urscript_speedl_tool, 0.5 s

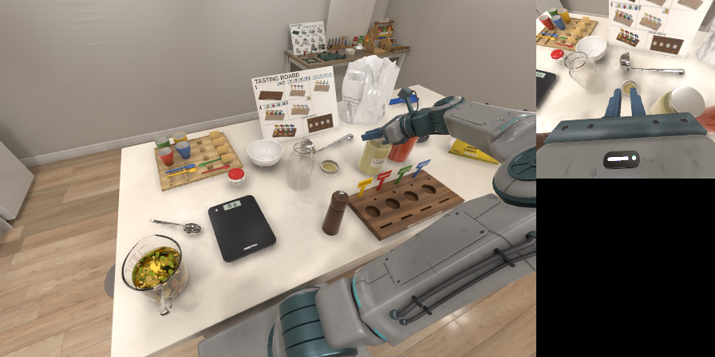R 323 414 631, -50 64 59, 74 -4 67, 16. Base. Head -24 44. Camera 642, 0 69 72, 100 0 0

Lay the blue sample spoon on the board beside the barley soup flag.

speedl(in_tool([0.116, -0.175, 0.163, 0.38, -0.06, -0.40]), a=5)
rq_move(219)
set_base([0.000, 0.000, 0.000])
set_head([0.00, 0.00])
